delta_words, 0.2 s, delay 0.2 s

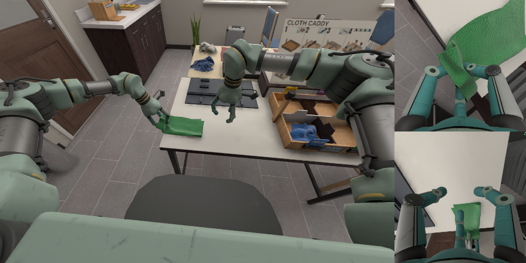R 124 420 423, 0 100 0, -72 0 -70, 59, tips 0 -38 147, 33 19 147, -32 18 147. L -167 517 457, 41 91 -4, 91 -41 -9, 0, tips 0 11 143, 5 -3 140, -5 -4 141. Base. Head 5 52. Camera 530, 0 79 61, 100 0 0

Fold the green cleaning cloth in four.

R right 0 open 1t500500500i499499500m500500500 L right 1 up 6 open 2t500486493i485508490m517510489 B500500500
